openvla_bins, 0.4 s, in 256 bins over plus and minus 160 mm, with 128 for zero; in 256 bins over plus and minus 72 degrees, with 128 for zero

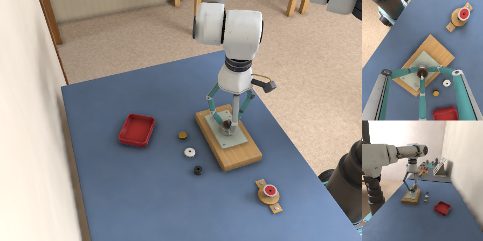R 126 9 925, 0 67 75, -85 39 -35, 31, tips 0 -21 200, 19 11 199, -19 11 200. Camera 759, 0 -67 -75

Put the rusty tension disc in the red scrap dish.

128 128 128 128 128 128 19 128 134 126 122 124 126 135 124 126
